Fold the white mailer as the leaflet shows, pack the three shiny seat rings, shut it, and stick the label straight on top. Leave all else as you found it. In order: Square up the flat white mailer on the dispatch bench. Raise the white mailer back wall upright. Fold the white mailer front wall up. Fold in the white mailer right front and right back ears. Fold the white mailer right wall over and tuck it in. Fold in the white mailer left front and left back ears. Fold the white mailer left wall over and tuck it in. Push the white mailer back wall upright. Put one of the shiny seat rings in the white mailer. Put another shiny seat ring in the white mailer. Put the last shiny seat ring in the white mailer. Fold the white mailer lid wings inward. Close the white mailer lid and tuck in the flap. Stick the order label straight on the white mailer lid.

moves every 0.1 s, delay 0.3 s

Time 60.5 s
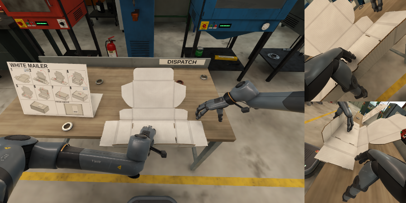C550 R579653347499599484403503523096t517487622i529607623m506607624r482607621e611552286 L498660315499600497482497402096t517509622i529396624m506393625r482393621e405593279 E500550

L499508501t500495501i500503501m500504502r501507500
L499508501t500491501i500505501m500505502
Lt500490501i500505501
L499509500t500494501i500503501
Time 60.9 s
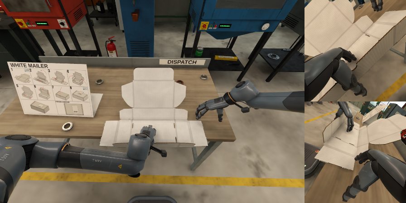C550 R579653347499599484403503523096t517487622i529607623m506607624r482607621e611552286 L498660316499600497482497402090t516505624i528402625m506394623r483401621e406593280 E500550

Lt500498500i500503500m500504501r500501500
Lt500501500i500502500
Lt500503499i500501499m500502501r500501500
R499504511497501502500 Li500501500r500501500
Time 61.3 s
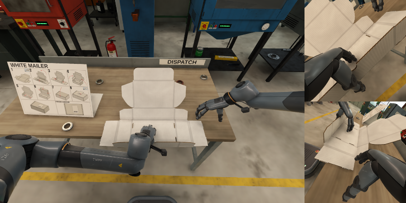C550 R579653347499599484403503523096t517487622i529607623m506607624r482607621e611552286 L499660316499600497482497402080t516497625i528404625m506396623r483405621e406593280 E500550

R496508525493502504500
R495510529491502504500 Lm500503502r500502500
R495507522493501503500
R497505515495501502500
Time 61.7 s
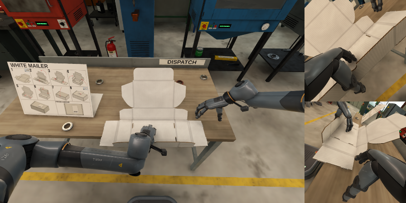C550 R578654352496598479403501524096t517487622i529607623m506607624r482607621e606557291 L498660316499600497483497402083t516499624i528404625m506396623r483406621e406593280 E500550

R500505512496501501500
R505511510494502501500e465533508
R497506514e459540506 Lt500505500i500497500r499493500
R483497517499500501500e470522505 Lt500501500i500501500r500500499
